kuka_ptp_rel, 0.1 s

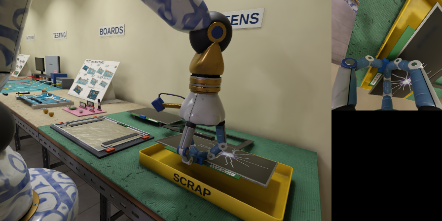R joints 24 10 -20 112 7 56 -47, 365 -255 58, 6 1 -100, 100 -1 6, 6, tips 0 -19 131, 5 5 133, -5 5 133. Torso joints 376. Base. Camera 30 -413 247, 78 59 -23, 62 -78 8

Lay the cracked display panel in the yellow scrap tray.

PTP_REL {A1 0.08, A2 0.17, A3 0.00, A4 0.00, A5 0.10, A6 -0.15, A7 -0.14}
GRIP(8.9)
